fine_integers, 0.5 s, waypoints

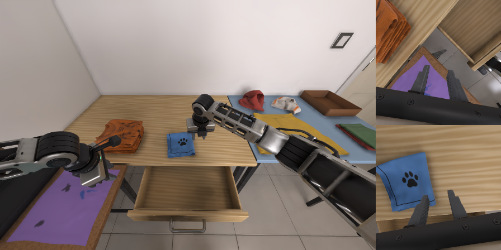R 526 -52 892, 21 0 -98, 10 -99 2, 38. L 341 269 913, 26 0 -97, -84 -49 -22, 36. Base. Head 0 42. Camera 124 -1 1330, 74 0 -67, 0 -100 0
52601,-5240,89211,31116,1590,3286,3826,34093,26943,91297,-25845,15072,-3397,3566,0,0,0,-14,7324

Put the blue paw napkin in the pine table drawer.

53515,-4177,88243,31169,1583,2669,4209,34116,26986,91271,-25847,15073,-3397,3566,-3,4,1,-28,7324
